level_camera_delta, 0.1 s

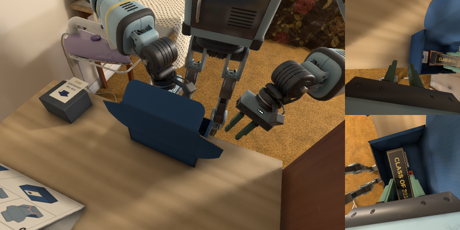R 22 473 376, 21 97 -16, -45 -5 -89, 39. L 208 473 322, -46 87 -17, -81 -34 49, 30. Base. Camera 565, 3 78 63, 100 -4 0

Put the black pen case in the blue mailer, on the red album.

R500543497499500501494 L500500500500500500500 B500500500
